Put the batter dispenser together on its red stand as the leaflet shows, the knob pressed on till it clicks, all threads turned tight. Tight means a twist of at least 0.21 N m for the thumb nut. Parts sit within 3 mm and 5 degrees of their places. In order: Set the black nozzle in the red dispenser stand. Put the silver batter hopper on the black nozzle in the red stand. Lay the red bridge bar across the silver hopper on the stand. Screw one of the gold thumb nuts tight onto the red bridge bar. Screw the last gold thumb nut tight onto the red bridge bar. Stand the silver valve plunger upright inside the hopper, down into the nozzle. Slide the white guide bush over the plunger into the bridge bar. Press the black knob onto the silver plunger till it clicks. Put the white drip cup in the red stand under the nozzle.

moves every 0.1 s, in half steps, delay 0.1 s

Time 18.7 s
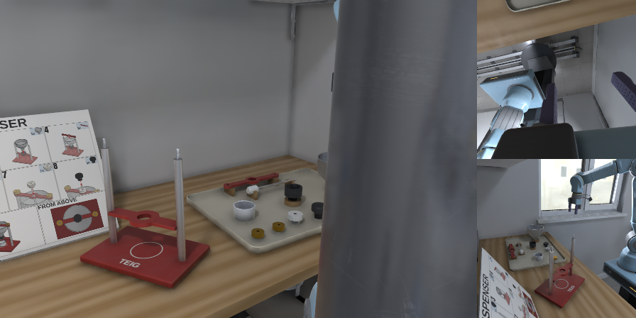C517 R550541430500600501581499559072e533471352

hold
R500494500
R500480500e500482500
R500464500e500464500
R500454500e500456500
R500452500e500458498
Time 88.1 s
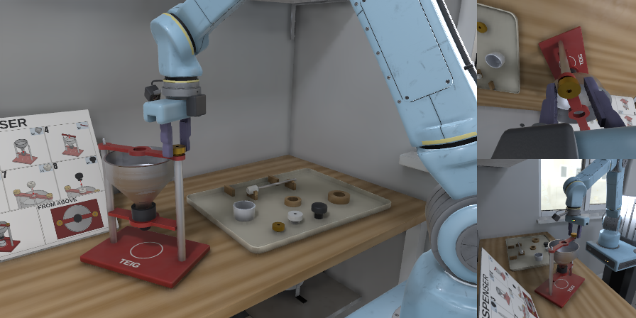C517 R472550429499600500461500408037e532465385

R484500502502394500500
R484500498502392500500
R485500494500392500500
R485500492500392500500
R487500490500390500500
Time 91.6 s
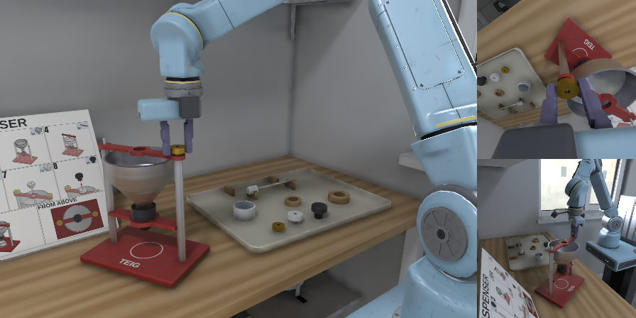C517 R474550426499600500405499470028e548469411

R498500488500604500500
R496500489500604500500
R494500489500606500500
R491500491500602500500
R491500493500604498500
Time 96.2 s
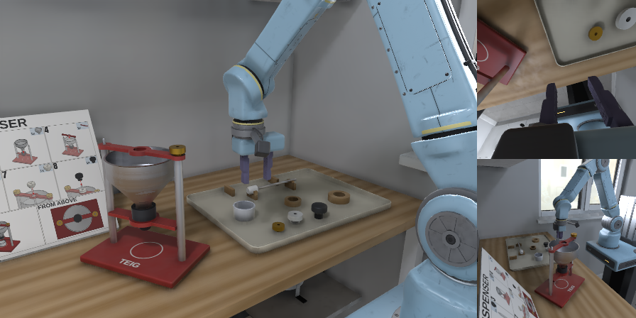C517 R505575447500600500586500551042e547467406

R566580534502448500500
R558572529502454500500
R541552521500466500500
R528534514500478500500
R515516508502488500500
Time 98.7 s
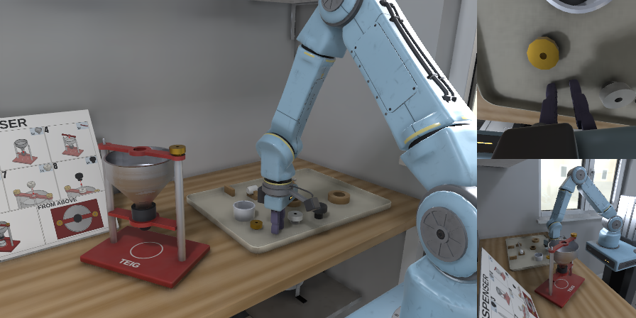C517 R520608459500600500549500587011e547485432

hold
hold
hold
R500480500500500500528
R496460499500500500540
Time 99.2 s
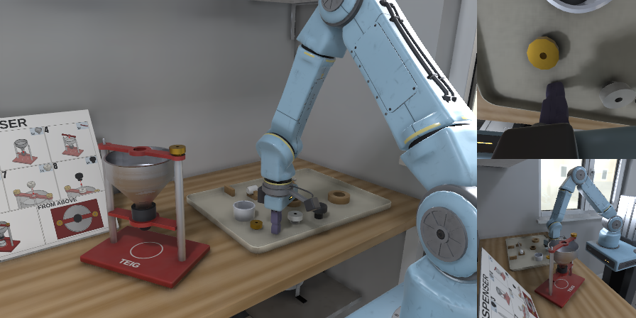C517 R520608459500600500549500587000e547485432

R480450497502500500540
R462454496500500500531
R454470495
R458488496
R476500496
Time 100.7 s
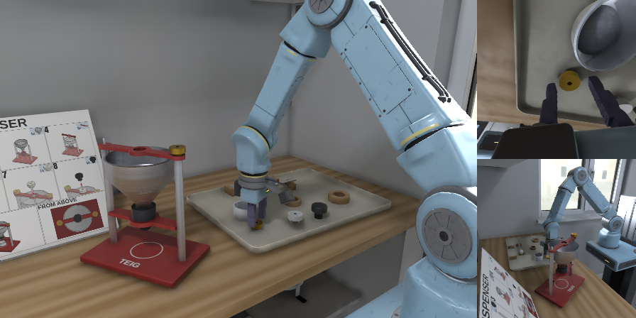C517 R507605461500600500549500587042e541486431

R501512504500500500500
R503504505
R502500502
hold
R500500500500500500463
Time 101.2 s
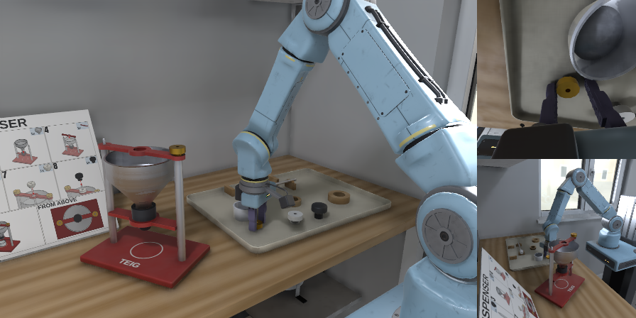C517 R507608462500600500550500587037e540488433

hold
hold
hold
hold
hold
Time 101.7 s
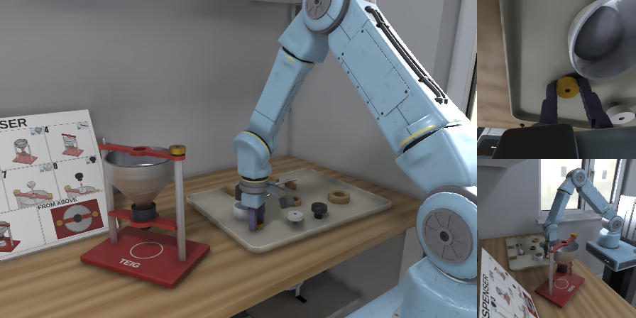C517 R508608462500600500550500587029e540488433

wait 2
R500482498
R496460497500498500500
R477436490500488500500
R456420485500480500500
R441408479500472500500
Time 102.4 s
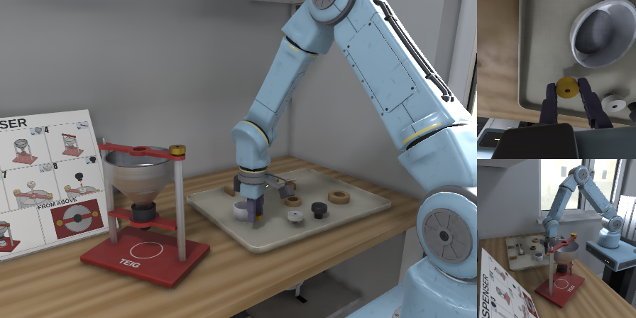C517 R504598460500600500544500590029e543481426

R435402474500468500500
R433402473500468500500
R429402473500468500500
R429402473498466500500
R427402473498466500500
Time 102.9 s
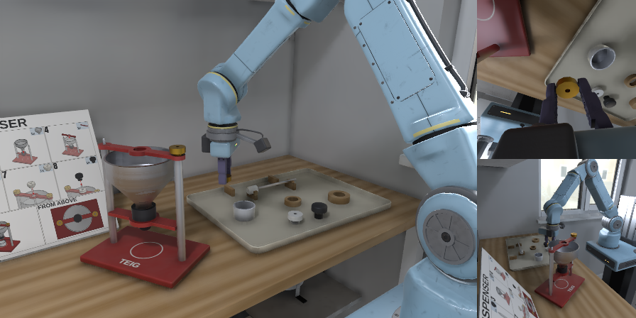C517 R486571453500600500516500599029e542474415

R426408470500466500500
R418416467500464500500
R408428464500464500500
R399444462500464500500
R393464459500464500500
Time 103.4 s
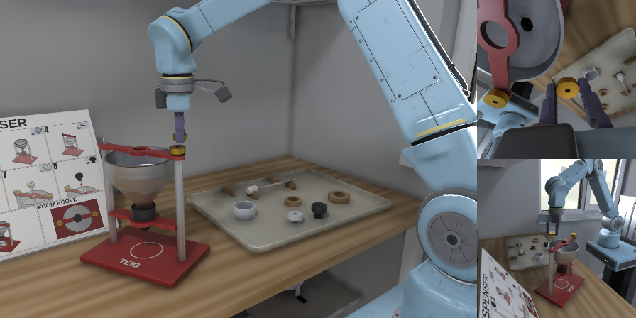C517 R466549446500600500486500599029e536474412

R389480457500464500500
R391494457500466502500
R403502461500470502500
R431506473500480500500
R454506483500488500500
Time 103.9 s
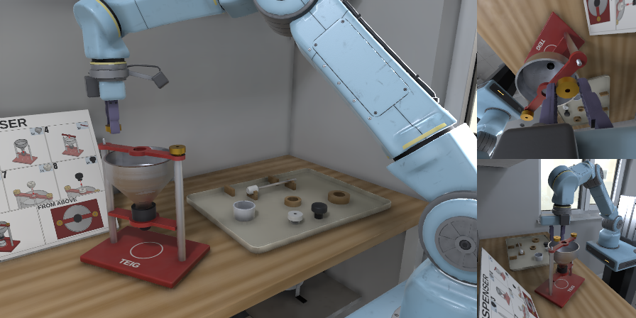C517 R435544434500600500453500588029e512489410

R477502492500494500500
R492500497
hold
hold
R506504515500500502500
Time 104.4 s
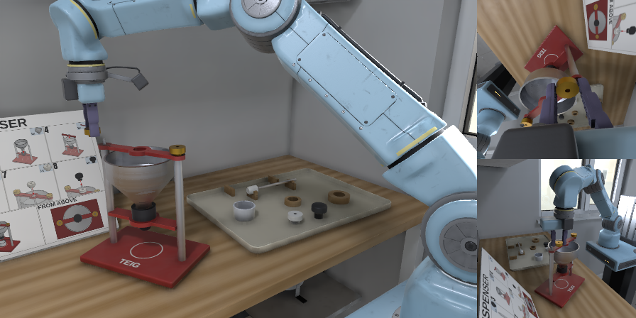C517 R431544432501600500450500586029e509491409

R512506530
R513508532
R508512526502500500500
R504508515
hold
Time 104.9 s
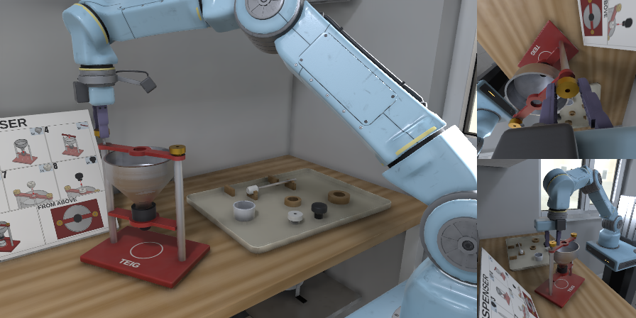C517 R433547439500600501449499586029e510492412

R502500500
hold
hold
R498502500500506500500
R498504500500512500500
R498506500500518500500e499504506
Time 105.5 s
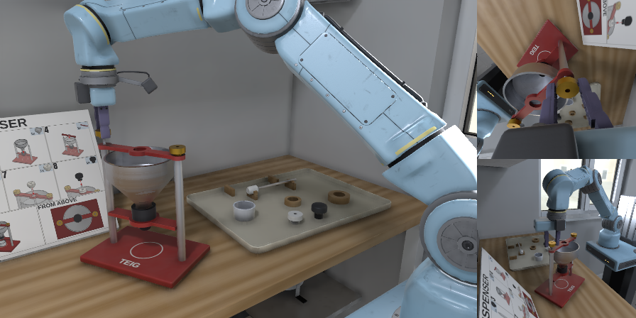C517 R433547439500600501452499588029e510492412

R498506498500522500500
R496508497500526500500
R496506497500530500500
R496506499500534500500
R494506499500540500500
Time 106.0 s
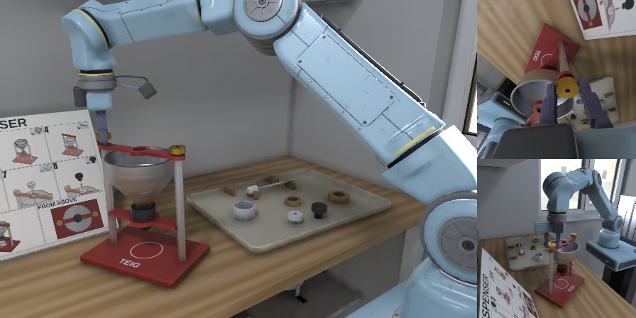C517 R433549439500600501475499597029e510493412

R492504499500550500500
R492504501500562500500
R490504502500580500500
R487504504500598500500
R489504508500606500500
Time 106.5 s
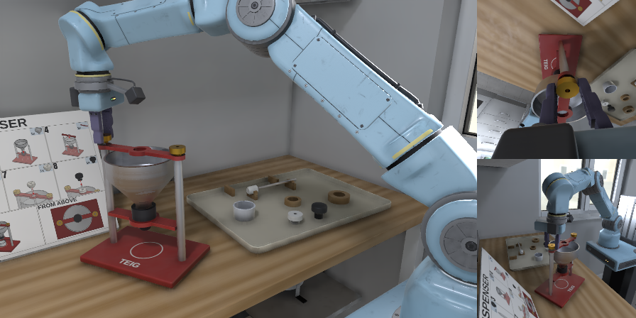C517 R430549439500600501535499594029e506494409

R490504511500606500500
R492504513500606500500
R494504513500606500500
R498504514500608500500
R500504514500606500500e494508499
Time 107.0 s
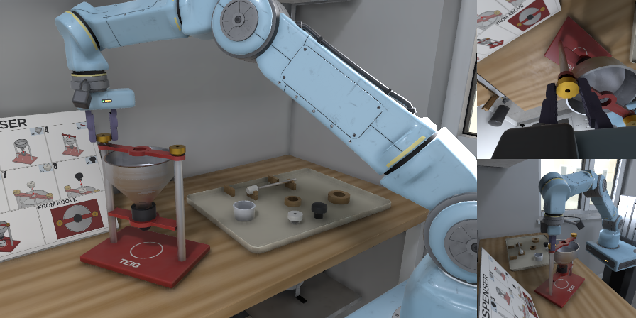C517 R428549441500600500598500520029e502497406

R502504514500608500500
R506504515500608500500
R508504513500606500500
R510504512500606500500
R513504508500606500500
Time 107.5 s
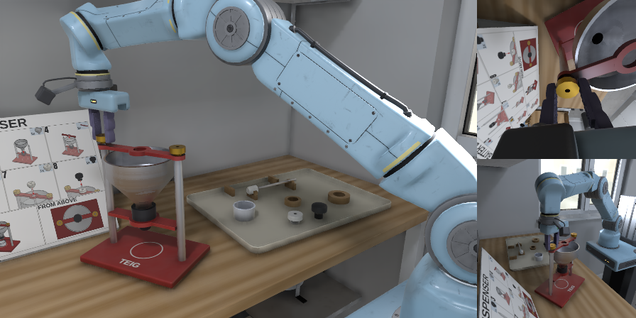C517 R429549444500600500576501435029e501498405

R513504506500606500500
R514504504500606498500
R514504500500606498500
R514504498500606500500
R513504496500604500500e503486480
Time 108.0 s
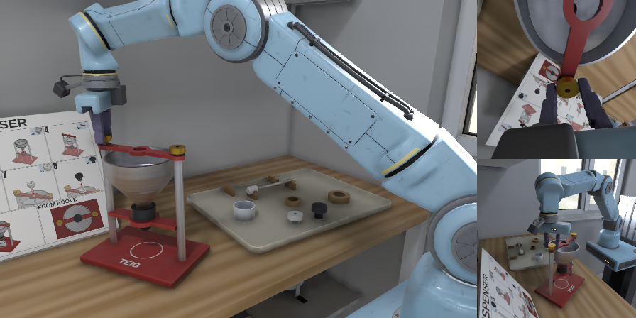C517 R432549446499600500486500401029e501495401

R511504496500588498500e500490484
R507504495500568498500e498494484
R505504497500540500500
hold
hold
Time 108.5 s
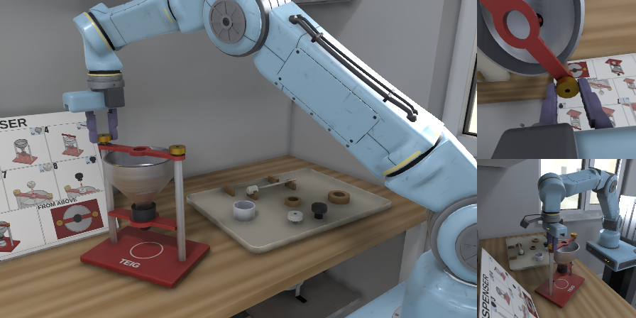C517 R434549444499600501424500435029e501492397

R500500500500500500500
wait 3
R500500500500500500510
R500500500500500500508
hold
hold
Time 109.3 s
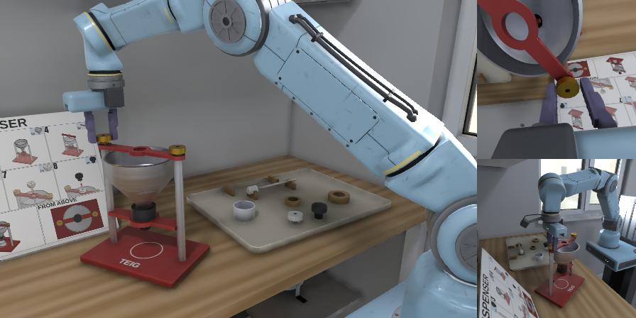C517 R434549444499600501423500436036e501492397

R500500500500498500500
R499500504500476500500
R498500510500448498500
R494502511500424498500
R489502506500408500500
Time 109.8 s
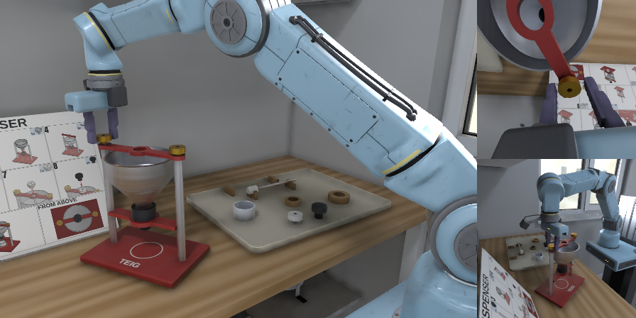C517 R434549446500600501450501413037e501494399

R485500504500398500500
R484500502500398500500
R484500500498396500500
R486500496498398500500
R487500492500396500500
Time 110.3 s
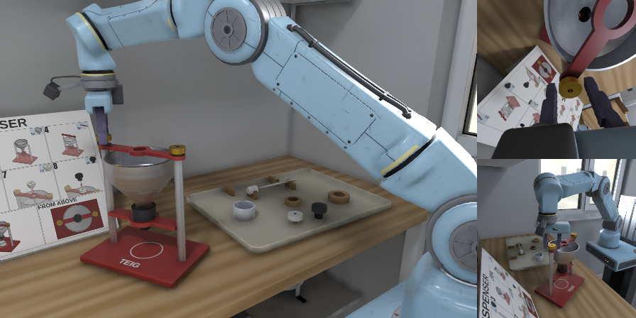C517 R430549446499600500535501406037e500497404

R487500490500396500500
R490500488500392500500
R494502485500394500500
R497500483500392500500
R498498484500394500500
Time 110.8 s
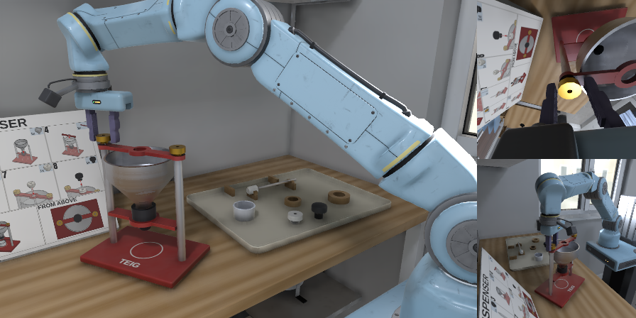C517 R427549443500600500600500491037e501498407

R500500484500394500500
R506500485502394500500
R510500487502392500500e520484513
R512500490500394500500
R511500492500390500500
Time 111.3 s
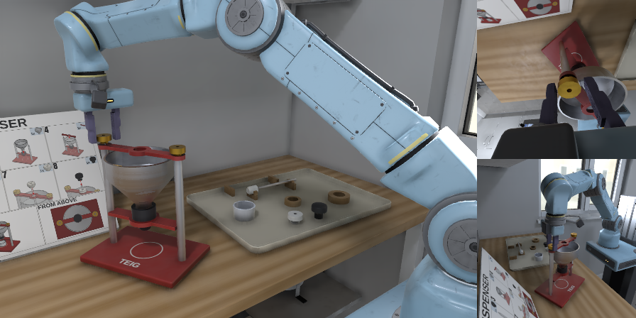C517 R429549439499600501568500573037e504495408

R513500492500394500500
R517500497500394500500
R516500500500396500500
R516498502500396500500
R513500506500396500500
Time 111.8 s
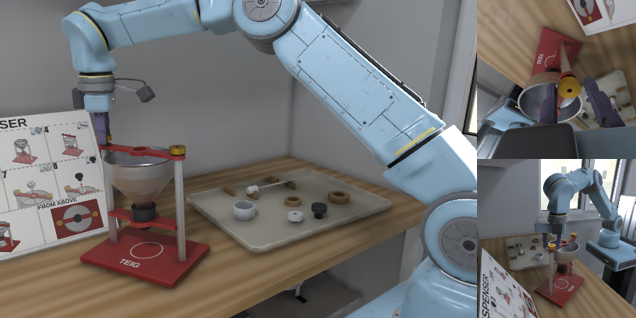C517 R433549438500600500474499597037e510492412

R513500510500398500500
R510500512500400500500
R508500511500400500500
R506500513500402500500e508510524
R502500514500402500500e507514523
